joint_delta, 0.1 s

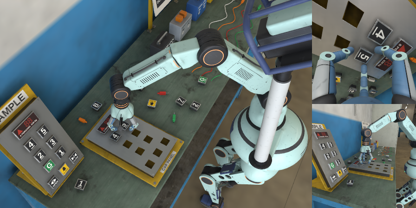R joints -37 37 79 -6 58 40, 454 354 54, 0 0 -100, 100 -1 0, 57, tips 0 -36 146, 32 19 146, -32 18 146. Torso joints 268. Base. Camera -20 957 1263, 27 -51 -81, -87 -50 2

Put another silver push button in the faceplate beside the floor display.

R500501499501500499505t500500500i503502500m497502501
